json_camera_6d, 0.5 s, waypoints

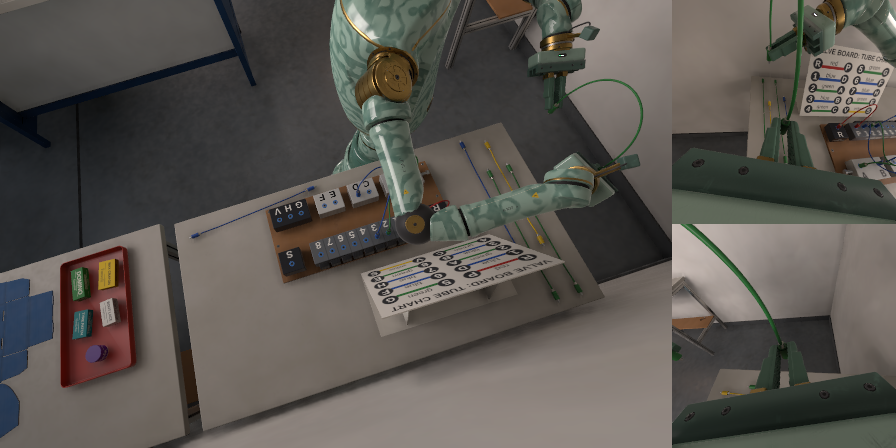R 606 -121 733, 77 -26 58, 50 81 -31, 12. L 548 -302 796, 8 98 20, -100 7 5, 12. Base. Camera 1801, -7 -33 -94
{"right": {"position": [0.606, -0.121, 0.733], "rotation": [0.392, -0.533, -0.750, 0.502, 0.807, -0.310], "gripper": 0.012}, "left": {"position": [0.548, -0.302, 0.796], "rotation": [-0.036, 0.199, -0.979, -0.996, 0.071, 0.051], "gripper": 0.012}, "base": [0.000, 0.000, 0.000]}

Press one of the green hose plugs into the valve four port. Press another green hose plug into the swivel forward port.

{"right": {"position": [0.604, -0.121, 0.732], "rotation": [0.390, -0.533, -0.751, 0.499, 0.808, -0.314], "gripper": 0.000}, "left": {"position": [0.547, -0.301, 0.796], "rotation": [-0.036, 0.199, -0.979, -0.996, 0.072, 0.051], "gripper": 0.000}, "base": [-0.066, -0.049, 0.000]}
